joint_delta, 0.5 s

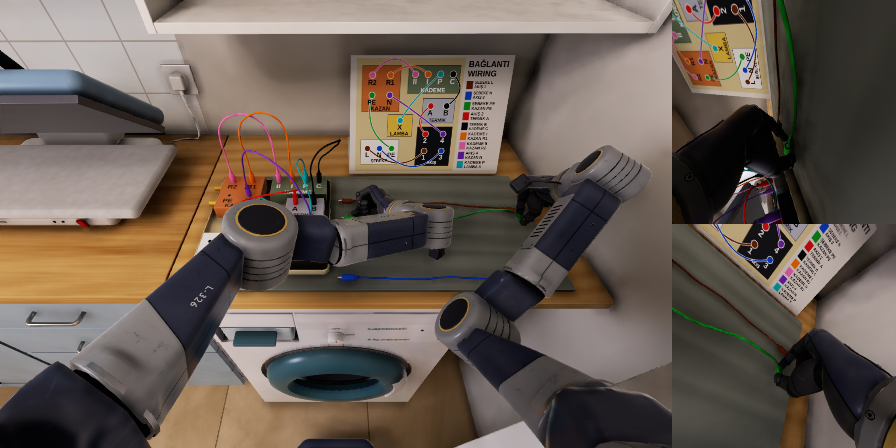R joints 4 48 36 83 -11 -89 -38, 573 -417 963, -1 -9 -100, 100 -9 0, 1, tips 15 35 124, 16 58 126, 7 45 63, -10 42 56, -22 41 51. L joints -26 76 -99 37 28 -88 43, 608 -47 920, 19 77 -62, -97 23 0, 11, tips 14 -28 124, 15 -66 126, 6 -43 74, -10 -40 66, -21 -39 59. Torso joints 594. Base. Head 0 48. Camera 113 -2 1454, 67 0 -75, 0 -100 0

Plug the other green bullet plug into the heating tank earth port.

R500501500499499500501499t503512496i502486495m500500501r500500500l500501500 L502498500500500503500492t501495500i501506500m500499500r500500499l500500500
